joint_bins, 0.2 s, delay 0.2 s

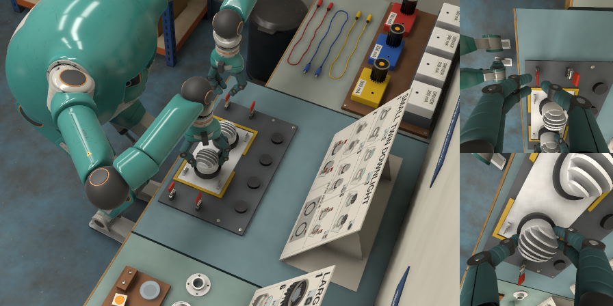R joints 114 73 -58 127 -84 100 -136, 444 -172 50, 11 -5 -99, 80 60 5, 49, tips 0 -33 145, 12 33 147, -12 34 147. L joints 151 57 -93 120 -65 78 89, 399 46 79, 0 0 -100, 100 -2 0, 14, tips 0 16 146, 12 -15 147, -12 -15 146. Torso joints 266. Base. Camera 878 -997 1347, -24 54 -81, 90 43 2

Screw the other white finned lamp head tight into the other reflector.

127 127 127 127 127 128 128 69 128 128 128 128 128 128 128 128 128 128 128 128 128 128 128 128 27 128 128 128 128 128 128 128 128 128 128 128 128 128
